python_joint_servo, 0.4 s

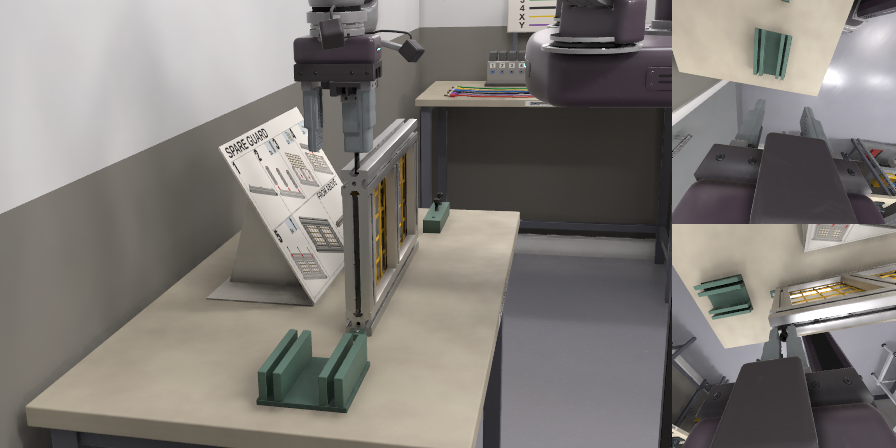R joints -51 49 18 64 0 49 51, 383 204 293, 0 -1 -100, -1 -100 1, 12. L joints 38 20 25 102 0 33 -128, 353 418 338, 0 0 -100, -100 1 0, 52. Torso joints 959. Base. Camera 99 1432 537, 24 -93 -28, -97 -24 -3
right.servo_j([-0.884, 0.852, 0.307, 1.122, -0.007, 0.863, 0.897])
right.gripper.move(0.012)
left.servo_j([0.660, 0.347, 0.434, 1.778, -0.007, 0.579, -2.231])
left.gripper.move(0.052)
torso.move(0.959)
base.move(0.000, 0.000, 0.000)

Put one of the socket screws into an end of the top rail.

right.servo_j([-0.885, 0.868, 0.315, 1.118, -0.007, 0.843, 0.898])
right.gripper.move(0.000)
